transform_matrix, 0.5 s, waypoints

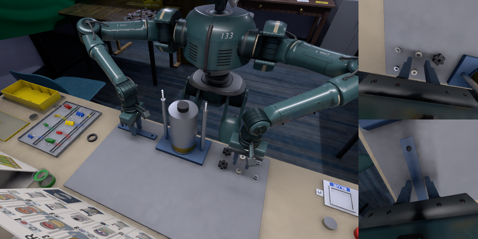R 394 -217 25, 0 1 -100, 100 0 0, 35. L 409 233 58, 0 0 -100, 0 -100 0, 32. Base. Camera 859 208 672, -64 -30 -70, -41 91 -2
right matrix: -0.002 1.000 0.002 0.394 1.000 0.002 0.008 -0.217 0.008 0.002 -1.000 0.025; gripper: 0.035
left matrix: 1.000 -0.002 -0.005 0.409 -0.002 -1.000 0.000 0.233 -0.005 0.000 -1.000 0.058; gripper: 0.032
base: 0.000 0.000 0.000

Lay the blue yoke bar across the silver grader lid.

right matrix: -0.002 1.000 0.004 0.395 1.000 0.002 0.008 -0.217 0.008 0.004 -1.000 0.022; gripper: 0.000
